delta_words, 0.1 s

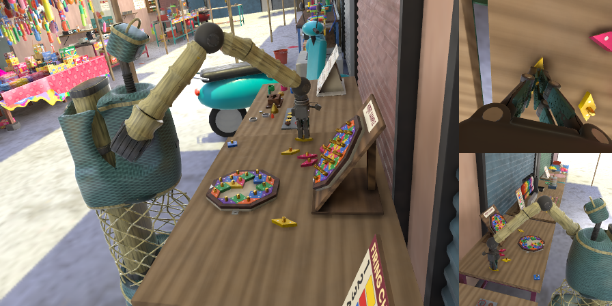R 255 671 1586, -1 100 1, -34 0 -94, 6. Base. Camera 707, -6 41 91, 99 15 0

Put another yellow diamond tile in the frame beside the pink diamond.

R left 1 up 19 near 2 ccw 1 close 6 B500500500
